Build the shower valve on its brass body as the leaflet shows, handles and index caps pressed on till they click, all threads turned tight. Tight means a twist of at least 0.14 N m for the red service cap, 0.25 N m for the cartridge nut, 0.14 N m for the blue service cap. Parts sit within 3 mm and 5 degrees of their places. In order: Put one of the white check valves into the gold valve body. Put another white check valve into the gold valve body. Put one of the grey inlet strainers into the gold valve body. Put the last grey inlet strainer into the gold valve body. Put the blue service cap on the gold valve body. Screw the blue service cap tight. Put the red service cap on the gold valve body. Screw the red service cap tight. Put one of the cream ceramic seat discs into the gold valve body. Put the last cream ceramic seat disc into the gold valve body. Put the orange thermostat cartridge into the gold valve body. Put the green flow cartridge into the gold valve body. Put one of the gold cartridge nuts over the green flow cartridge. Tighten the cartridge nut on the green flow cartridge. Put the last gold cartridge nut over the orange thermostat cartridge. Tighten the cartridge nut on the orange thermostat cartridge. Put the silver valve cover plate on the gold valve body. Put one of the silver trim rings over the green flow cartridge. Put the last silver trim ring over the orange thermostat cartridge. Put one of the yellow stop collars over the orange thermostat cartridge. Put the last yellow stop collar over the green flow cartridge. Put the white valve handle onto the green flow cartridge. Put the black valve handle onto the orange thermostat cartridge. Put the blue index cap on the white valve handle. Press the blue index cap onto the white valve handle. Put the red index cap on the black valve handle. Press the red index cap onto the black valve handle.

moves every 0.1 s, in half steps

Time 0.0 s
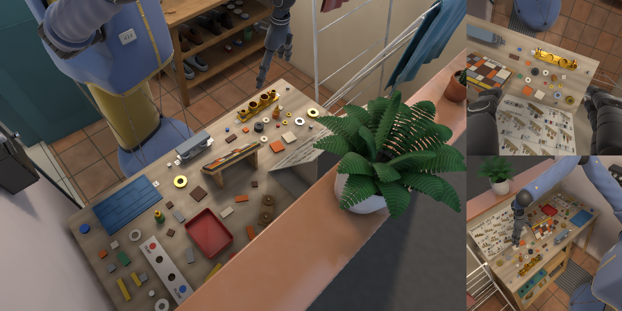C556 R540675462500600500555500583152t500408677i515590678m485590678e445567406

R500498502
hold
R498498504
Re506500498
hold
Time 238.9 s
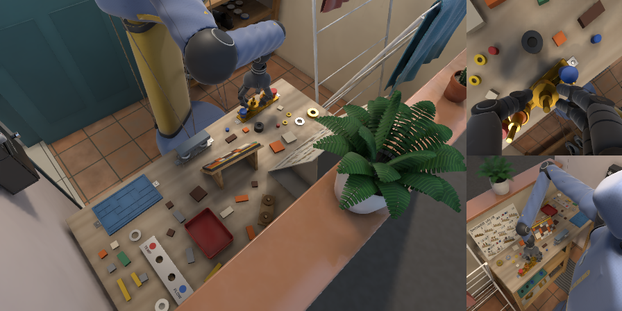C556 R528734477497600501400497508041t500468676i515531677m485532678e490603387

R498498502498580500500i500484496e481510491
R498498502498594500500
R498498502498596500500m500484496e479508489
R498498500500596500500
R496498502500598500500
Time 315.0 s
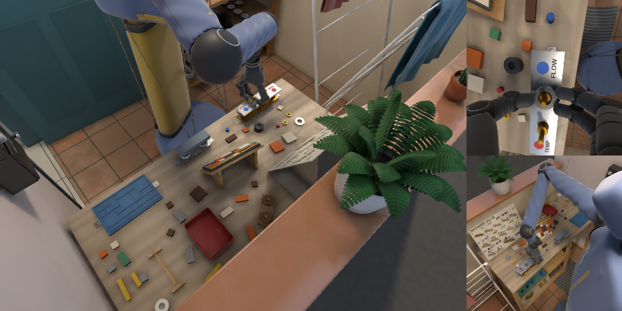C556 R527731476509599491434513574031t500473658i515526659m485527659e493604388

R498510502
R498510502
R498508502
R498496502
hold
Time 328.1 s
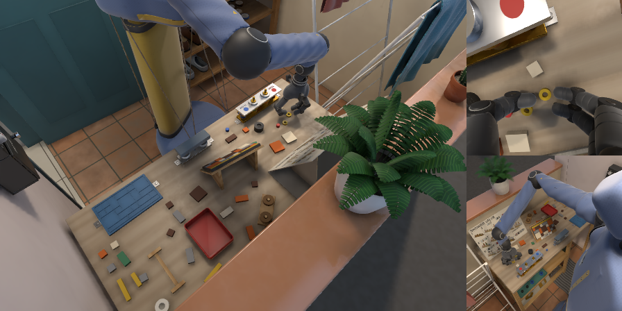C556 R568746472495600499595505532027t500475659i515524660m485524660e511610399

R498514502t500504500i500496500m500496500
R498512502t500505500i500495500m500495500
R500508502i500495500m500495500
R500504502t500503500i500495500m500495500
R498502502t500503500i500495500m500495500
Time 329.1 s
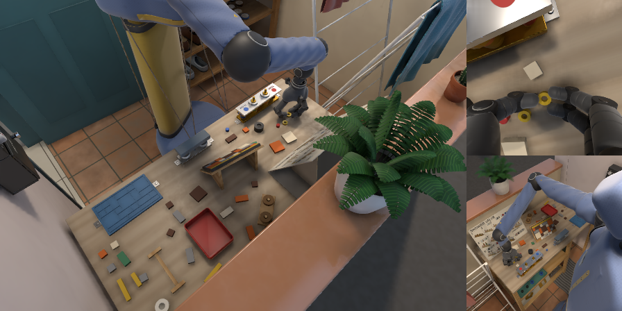C556 R568750472495600499595505532013t500480658i515516660m485516660e511613400

Rt500504498m500498499
Rt500504499i500497499m500497499
hold
R498496502
R498482502t500502499
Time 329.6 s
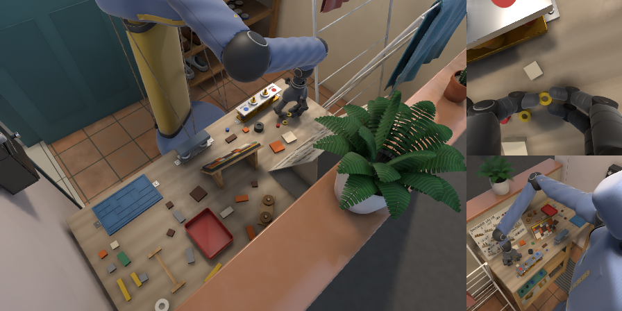C556 R568749472495600499595505532013t500481658i515516660m485516660e511613400

R498462504500496500500
R495442508500482500500t500503499e500462494
R489430513500464500500e502450494
R483436515500444500500e502454496
R479448517500426500500e504460500
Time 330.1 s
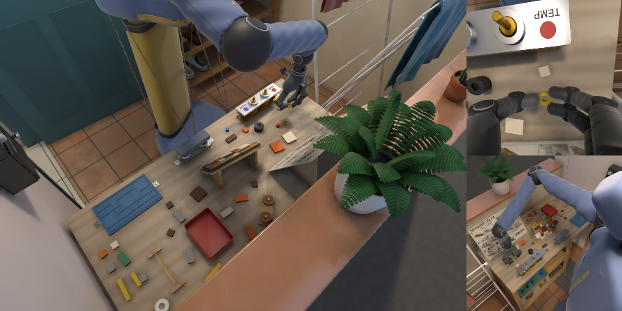C556 R565735474497600497580504560013t500481658i515516660m485516660e510603398

R475456520500418500500e506464504
R473460524500416500500e504466502
R470464528500418502500t500504498i500496498m500496498e506470504
R466468528500416502500
R462474530500416500500
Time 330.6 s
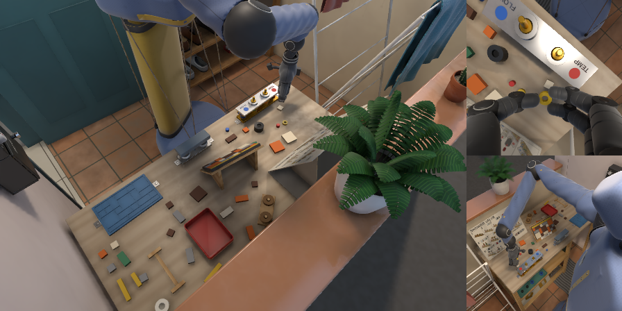C556 R558726480500600495515505599013t500481658i515516660m485516660e512594399

R464476530500418500500e502480500
R462478532500416502500
R462482532500418502500e502484502
R464486530500424500500e500488500
R468486526500436500500e500492500
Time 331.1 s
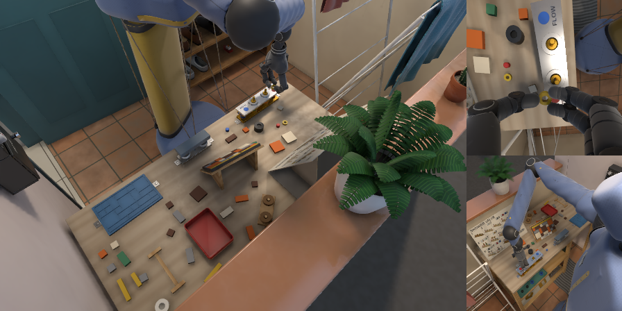C556 R548721488503600496445505583013t500481658i515516660m485516660e513589400

R471490524500458502500e502496502
R471502524500478502500e502506500
R483506517502492500500e498506498
R493506508e494508494
R494510504500500502500
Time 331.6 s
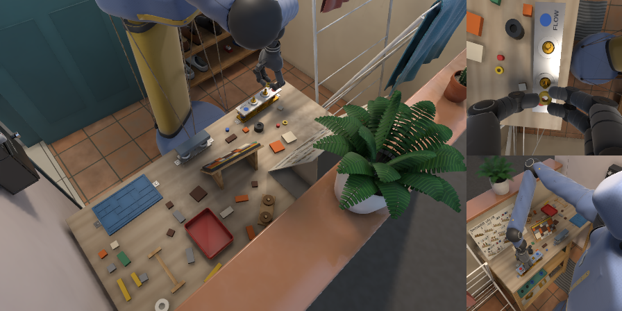C556 R543723492503600497433504574013t500481658i515516660m485516660e515589401

hold
R500498502
R500498502
hold
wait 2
R496498500
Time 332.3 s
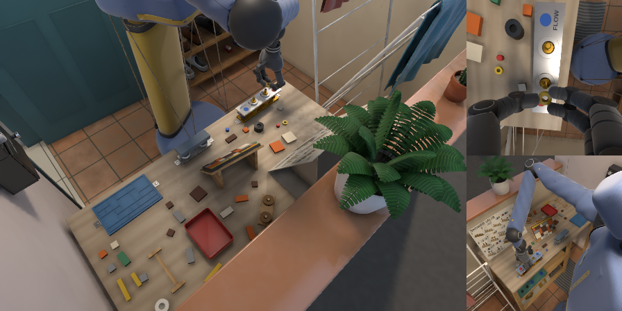C556 R544723492503600497433504574013t500481658i515516660m485516660e515590401

R494498496500500498500
R492498495
R490496495
R490496497
R490498495
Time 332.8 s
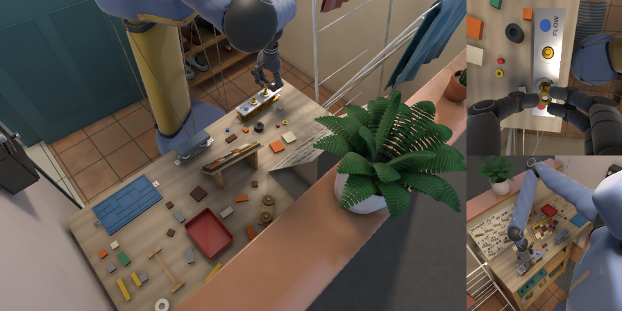C556 R542723490504600497433505574013t500481658i515516660m485516660e512590399

R492500495
R494500498
R498502500
R498504502
R500504502
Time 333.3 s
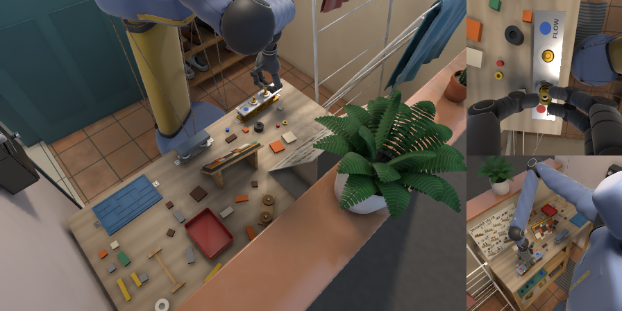C556 R541724489503600497433504574013t500481658i515516660m485516660e511591398

R500506502
R498508502
R498510504
R498510504
R498510502t500503500i500495498m500495498
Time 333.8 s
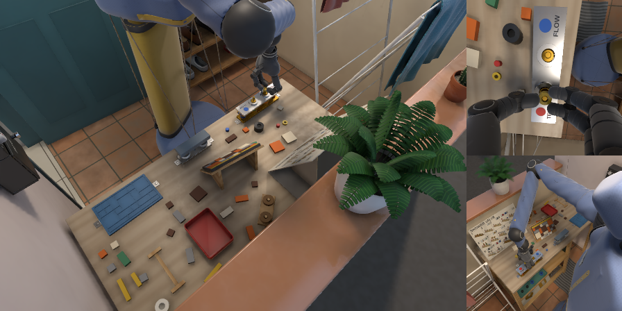C556 R541727489503600497433504574013t500481658i515516660m485516660e511593398

R498510502
R498510502
R498508502i500497498m500497498
R500508502
R500510502t500504497i500497498
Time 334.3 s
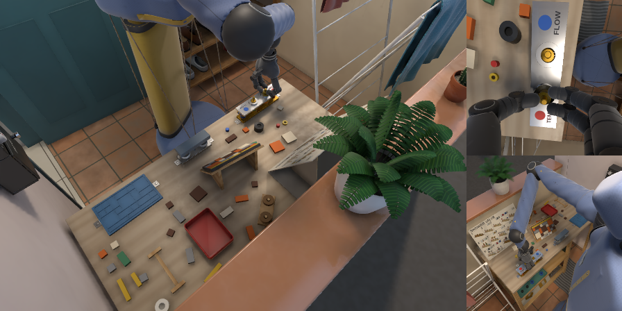C556 R541730489503600497433505574012t500481659i515516660m485516660e511595398

R500510502t500505498i500496499m500496499
R498510502
R498498502
hold
hold
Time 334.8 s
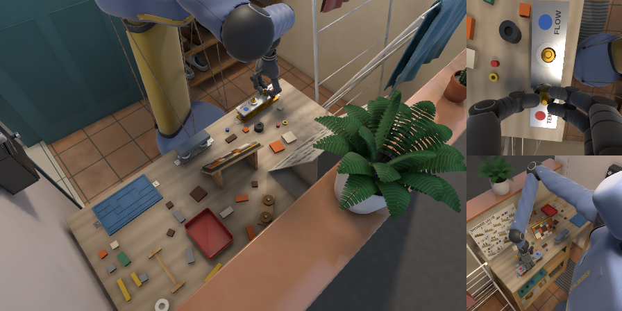C556 R541730489504600497433505574012t500482658i515516661m485516661e511596398

hold
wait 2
R498498502t500503499i500496498m500496498
Rt500501499i500499499m500499499
Rt500499500i500501500m500501500
R500496504t500498500i500503500m500503500
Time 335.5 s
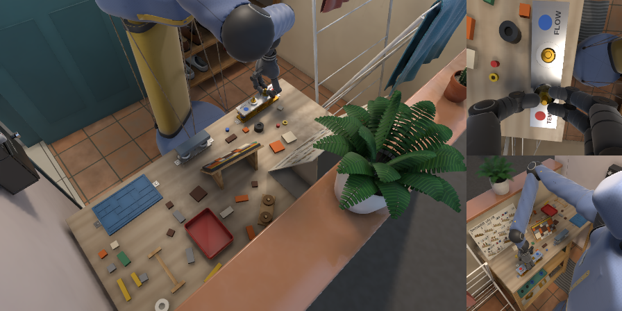C556 R541730489503600497433505574013t500481658i515516661m485516661e511596398

R500482502t500496500i500504500m500504500
R504466498t500499500i500502500m500502500
R519452479498502500500t500494500i500506499m500506499
R535452458t500496500
R548470439500504500500e454472471
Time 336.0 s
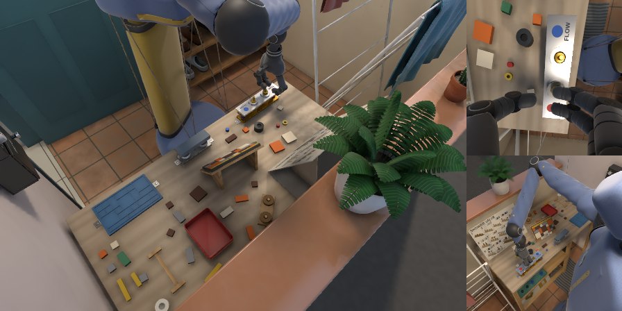C556 R546721482504600496434505575025t500475658i515523660m485523660e508589396

R556494430500508500500e456488473
R556516430500508500500e465502478
R554528432498508498500
R548542441498506498500
R539556451498506498500
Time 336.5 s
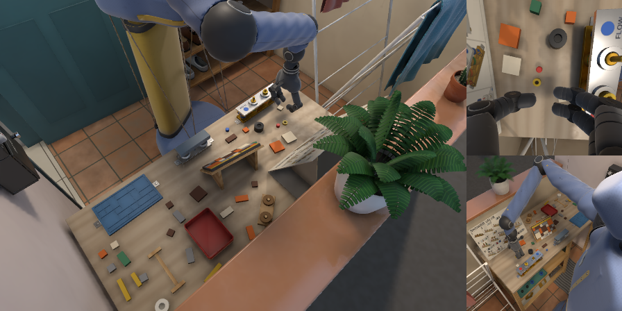C556 R560728464503600496439505579027t500475658i515524660m485524660e500590391

R526566466500506498500e498538500
R515566481500506498500
R505554492
R500540500
R498526502
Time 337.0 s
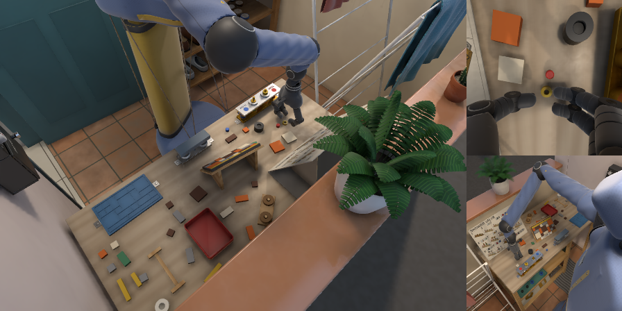C556 R564743460503600496441505581027t500475658i515524660m485524660e502599392

R498516504
hold
R500502502
hold
R498498502
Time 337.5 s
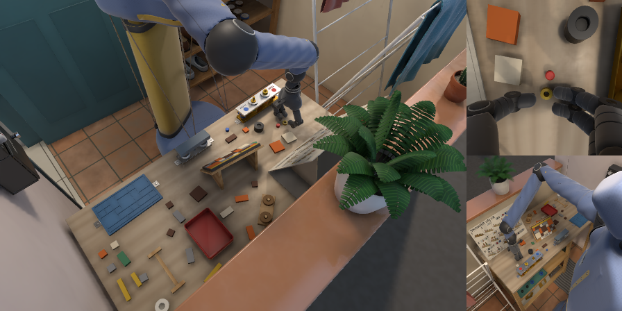C556 R564745460503600496441505581027t500475658i515524660m485524660e502601393

hold
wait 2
R498502504
R498508504
R498514502
R498514502t500506500i500496500m500496500
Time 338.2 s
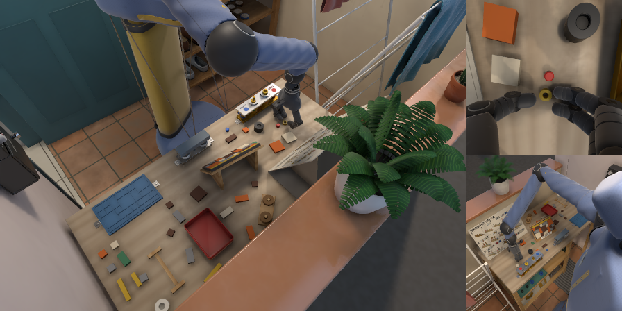C556 R564747460503600496442505581027t500475658i515524660m485524660e502602393

R498512502t500507500i500495500m500495500
R498508504i500495500m500495500
R498506504i500495500m500495500
Rt500502500i500495500m500495500
R500500502i500495500m500495500
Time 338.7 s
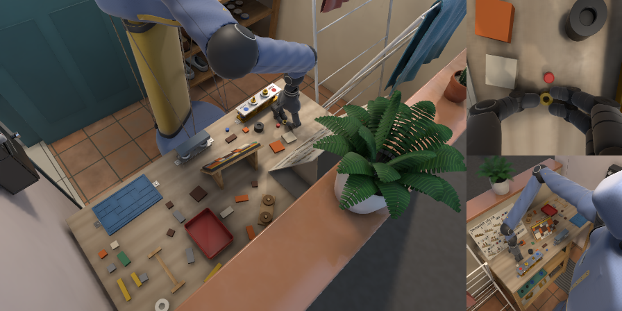C556 R563749460503600496441505581014t500482658i515518660m485518660e502604393

Rt500498500i500500499m500500499
Rt500500499i500499499m500499499
Rt500502498i500498498m500498498
R498498502
Rt500503499i500497499m500497499
hold
Rt500503499
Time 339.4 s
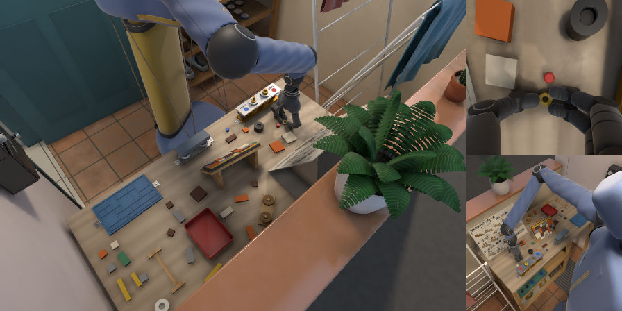C556 R563750460504600496442505581013t500481658i515517659m485517660e502604393

R498494502
R498480502
R496458504t500503499e496474496
R485430511498498500500e489454489
R471410520498496500500t500502499i500498499e483448487
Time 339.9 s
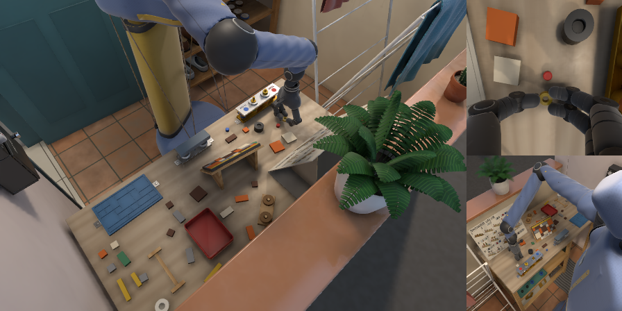C556 R562742461504600496441506581013t500482658i515517660m485517660e501598392

R450412533500494502500e477454483
R432424540500492502500e475466484
R419442547500492502500t500503499i500497499
R413456552500492502500m500496499
R417468549500492502500e494488496
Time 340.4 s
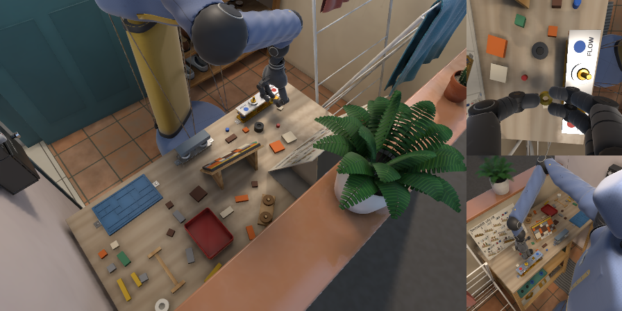C556 R544724471504600496436506577013t500482658i515517660m485517660e495590389

R427476547500492502500m500496498e500492500
R442488538
R456496527
R473504516
R487510509
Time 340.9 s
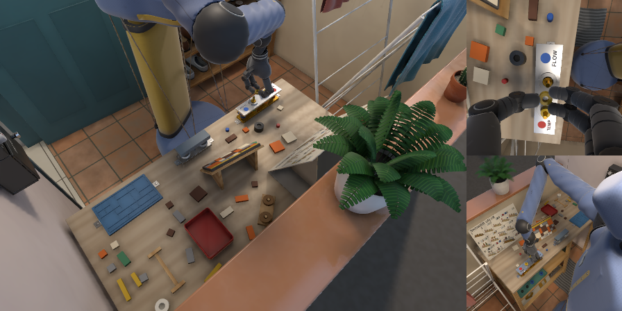C556 R531721479504600496433505574013t500482658i515516660m485517660e497590389

R496508504
hold
hold
R498498502
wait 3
R498498502
R494498498
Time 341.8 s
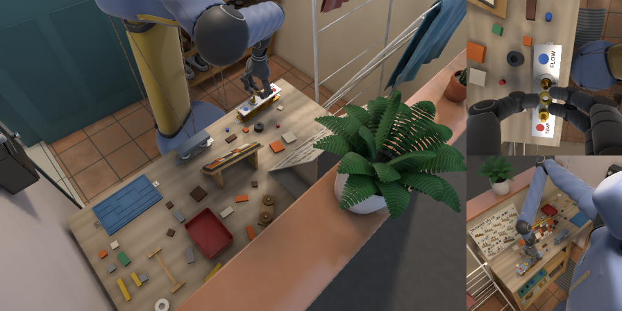C556 R530723479504600497433505574013t500482658i515516660m485517660e497591389

R492498497
R490496495
R490496495500498502500
R490498495
R492498497500500500500e483496491
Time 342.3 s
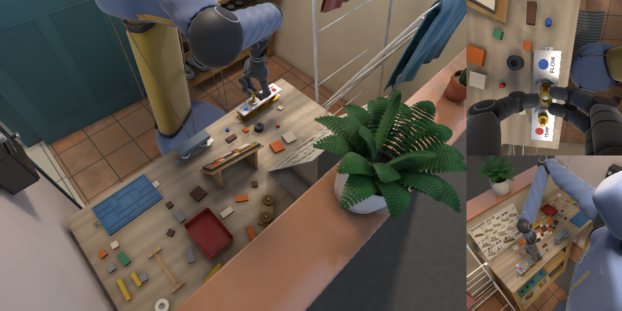C556 R528723477503600497433504574013t500482658i515516660m485517660e493591388

R494500498
R498502502
R498506502
R498504502
R498506502
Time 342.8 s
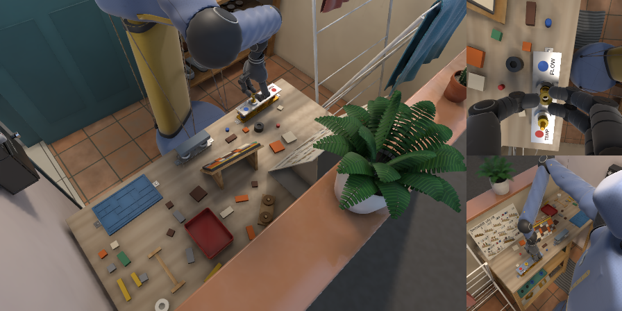C556 R527724476503600497433504574013t500482658i515516660m485517660e493591387

R498508502
R498510502
R498510502
R498510504
R498510504
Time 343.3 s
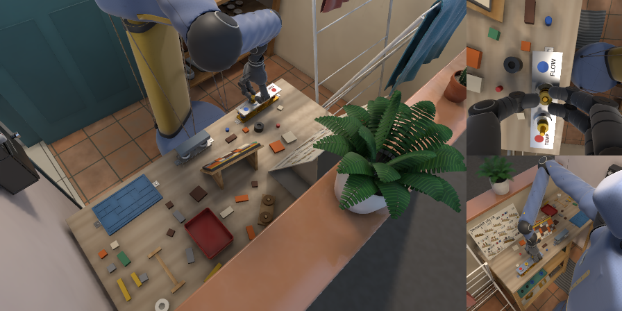C556 R527727476503600497433504574013t500482658i515516660m485517660e493594388

R498510504
R498508502
R498508502
R498510504
R498510504
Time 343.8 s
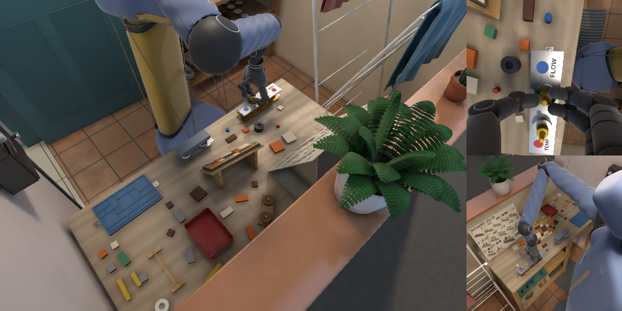C556 R527730476503600497433504574013t500481658i515516660m485517660e493596388

hold
R498496502
hold
hold
hold
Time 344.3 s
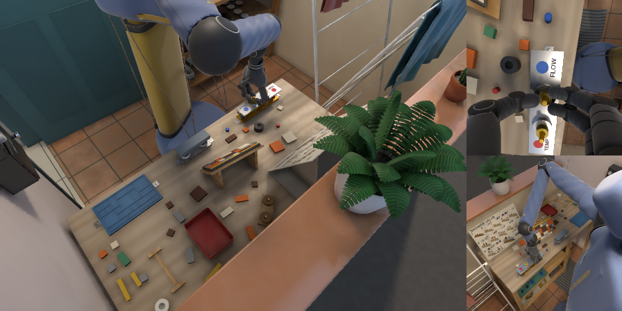C556 R527730476503600497433504574013t500481658i515516660m485517660e493596388

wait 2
Rt500502500i500499500m500498499
Rt500500499i500500501m500499500
R498496502t500498500i500502500m500502500
R498492502t500497500i500503500m500503500
R498474502t500496500i500505500m500505500
R498450498
R493416480500498500500t500489501i500512500m500511500
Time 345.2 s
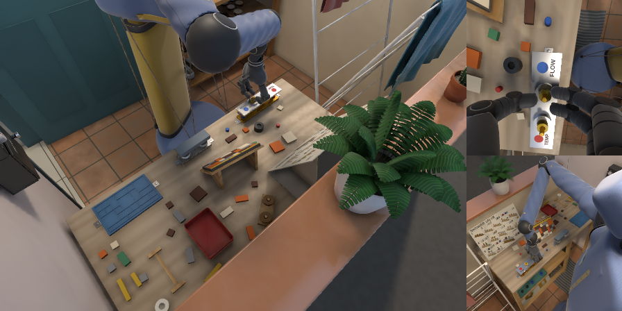C556 R527725476503600497433504574021t500477658i515520660m485521660e492593387

R483398457500494500500t500488501i500514500m500513500e416432465
R471414430500492502500e375442452
R462444408500492502500t500495500e353466453
R459472394500494502500e335492454
R459492390500492502500e335508464
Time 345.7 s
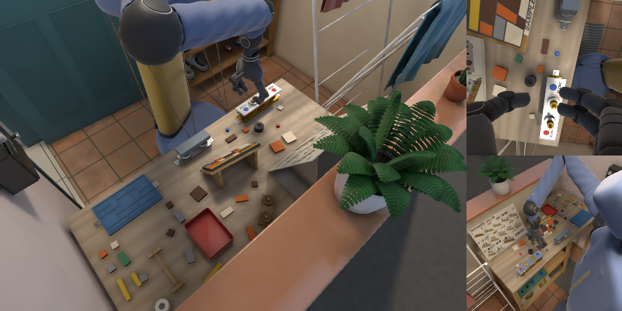C556 R520707456503600498428504570047t500465659i515534660m485534660e460581376

R457504387500492502500e338518476
R454506383500492500500e341520488
R452506379500492500500
R450508375498492500500
R452508375498492500500
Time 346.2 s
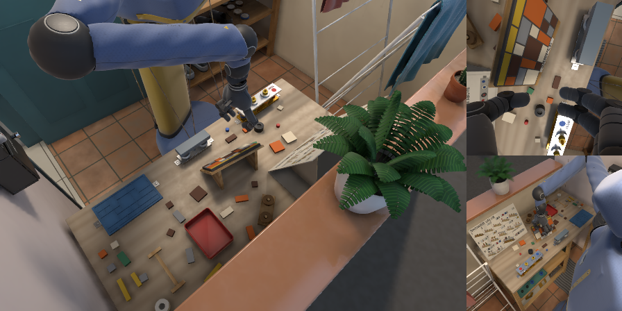C556 R508709423502600499423502564047t500465659i515534660m485534660e418587373

R452508375498490502500
R452508375498490502500
R454508375498492500500
R452508377498492500500
R454508377498492500500
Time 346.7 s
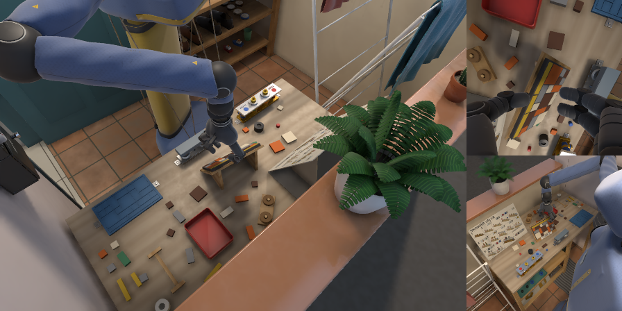C556 R495712389501600500418501557047t500465659i515534660m485534660e392593378

R454508375498492500500
R454506375498492500500
R452506375498492500500e473510512
R454506377498490500500e484510507
R454506373498490500500e496506504
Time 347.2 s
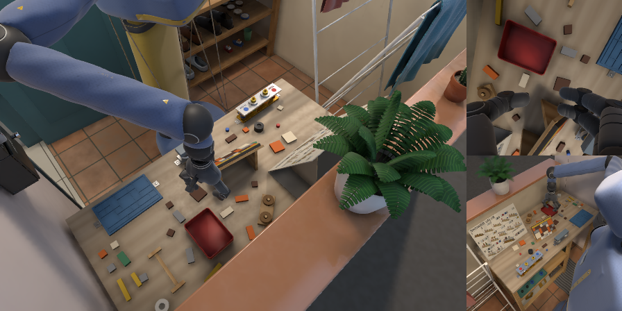C556 R483715355501600501413500550047t500465659i515534660m485534660e382596381

R454506375496492502500e508500499
R456506375496492502500
R456506375496492500500
R454506377498492500500
R454506375496492502500
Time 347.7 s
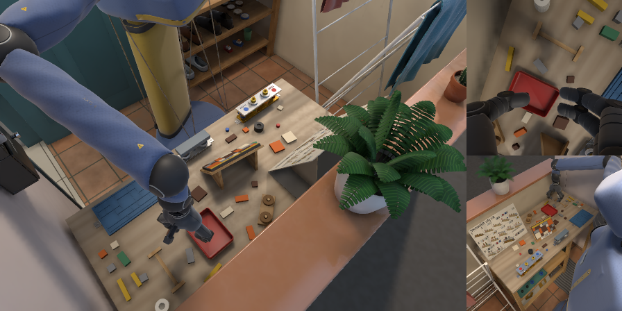C556 R470718321500600502410499543047t500465659i515534660m485534660e385595380

R456506375496490502500
R456506375496490500500
R458512378496492500500
R461522388496492502500e617492476
R468532402496492502500
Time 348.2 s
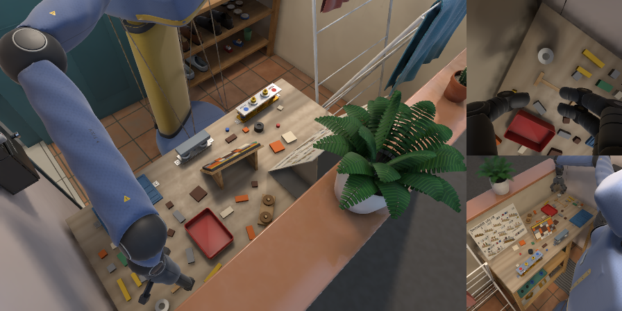C556 R458723290499600503406498535047t500465659i515534660m485534660e405594375

R475538419494494502500
R480550445494494502500
R488552467
R495552484
R502542498
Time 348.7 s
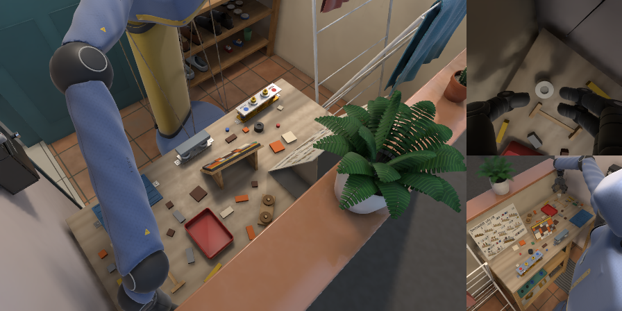C556 R453737274498600502405498531047t500465659i515534660m485534660e425601373

R502528504
R500512504498500500500
R500504504e528536502
Re524534504
hold
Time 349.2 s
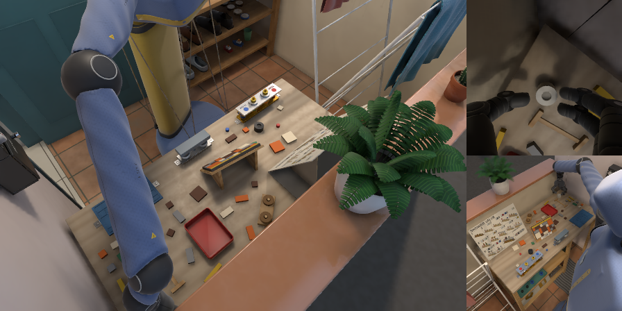C556 R453742274498600501405498531047t500465659i515534660m485534660e427606373

hold
R498496506
R497500508
R493506510
R493512508
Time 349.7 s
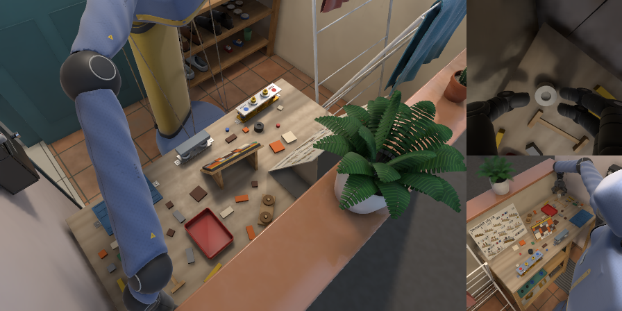C556 R453743275498600501405498531047t500465659i515534660m485534660e427606373

R494516506t500503500i500496500m500496500e528544504
R500514504t500511500i500489500m500488500
R498510506i500488500
R500504506t500505500i500495500m500495500
R498500506t500501499i500498499m500498499
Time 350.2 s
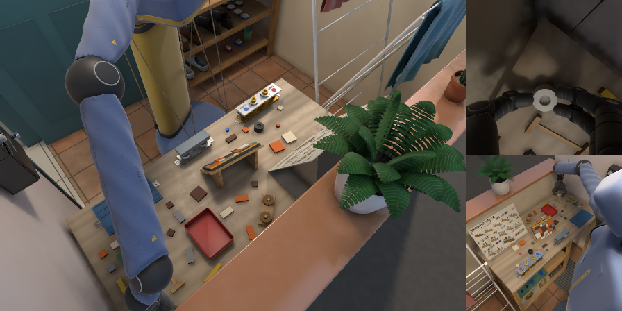C556 R453747275498600501405498531033t500471659i515526661m485526661e428610374

Rt500507496i500494497m500493497
Rt500514493i500489495m500488495
Rt500516492i500487494m500487494
Rt500516493i500486494m500486494
hold
hold
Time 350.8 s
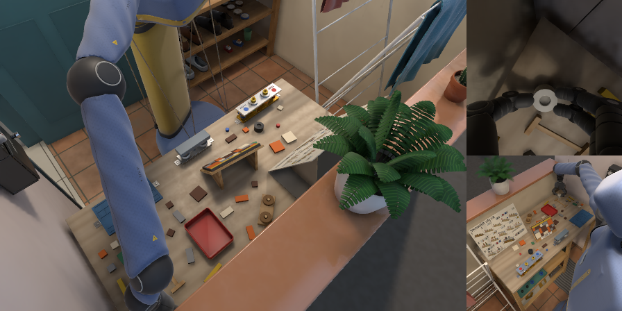C556 R452747275498600501405498531032t500472658i515526660m485526660e428610374

R500476506
R501452508
R503426520500502498500
R508410534500504498500
R515406551500506500500
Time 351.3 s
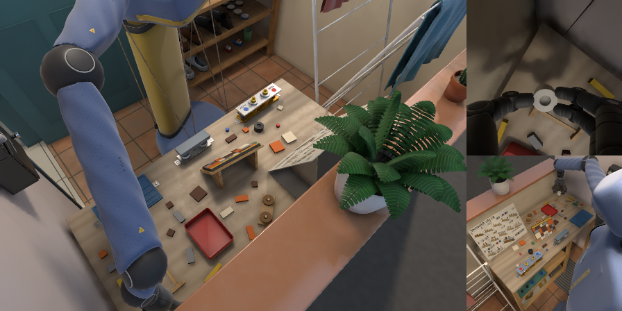C556 R454734278499600500405499532032t500472658i515526660m485526660e416600374

R525416577502508500500
R536432600504508500500
R541452616504508502500
R548466623504508502500
R548474629504508500500
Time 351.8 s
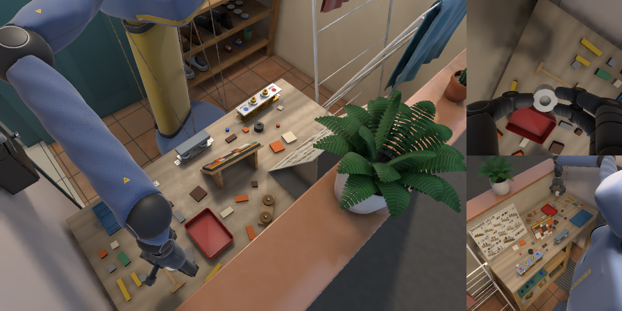C556 R463718303498600499408499539032t500472658i515526660m485526660e392594378

R548478631504508500500
R546480631504508500500
R548480629504508500500
R548480629504510500500
R550478629504510500500
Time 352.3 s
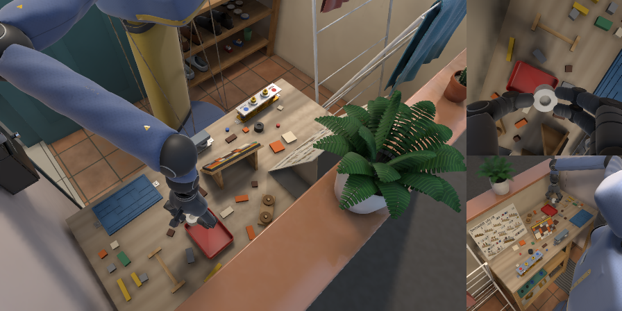C556 R476713336499600500411499546032t500472658i515526660m485526660e382594381

R548478631504508502500
R548478631504508502500
R548480631504508500500
R548480631504508500500
R548480631502508502500
